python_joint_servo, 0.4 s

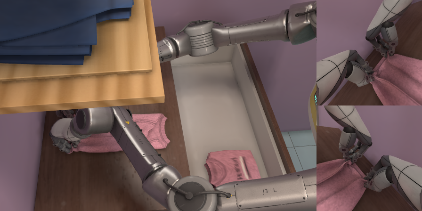R joints 58 27 -44 68 51 -59 14, 831 -119 205, 1 4 -100, 88 47 3, 2, tips 17 40 135, 25 56 136, 7 60 135, -11 51 131. L joints 70 20 -70 65 45 -55 52, 819 -19 204, 1 -4 -100, -96 28 -2, 0, tips 17 -42 134, 27 -55 136, 6 -55 135, -11 -51 131. Torso joints 810. Base. Camera 532 589 1150, 2 -63 -77, -100 -5 1
right.servo_j([1.016, 0.473, -0.775, 1.178, 0.882, -1.026, 0.239])
right.gripper.move(0.002)
right.move_thumb(0.017, 0.040, 0.135)
right.move_index(0.025, 0.056, 0.136)
right.move_middle(0.007, 0.060, 0.135)
right.move_ring(-0.011, 0.051, 0.131)
left.servo_j([1.223, 0.354, -1.215, 1.136, 0.781, -0.959, 0.904])
left.gripper.move(0.000)
left.move_thumb(0.017, -0.042, 0.134)
left.move_index(0.027, -0.055, 0.136)
left.move_middle(0.006, -0.055, 0.135)
left.move_ring(-0.011, -0.051, 0.131)
torso.move(0.810)
base.move(0.000, 0.000, 0.000)

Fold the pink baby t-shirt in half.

right.servo_j([0.994, 0.502, -0.763, 1.269, 0.847, -1.046, 0.281])
right.gripper.move(0.000)
right.move_thumb(0.020, 0.065, 0.125)
right.move_index(0.021, 0.040, 0.130)
right.move_middle(0.006, 0.054, 0.132)
left.servo_j([1.219, 0.383, -1.207, 1.219, 0.725, -1.000, 0.959])
left.move_thumb(0.019, -0.064, 0.126)
left.move_index(0.022, -0.042, 0.130)
left.move_middle(0.006, -0.051, 0.132)
left.move_ring(-0.011, -0.052, 0.132)
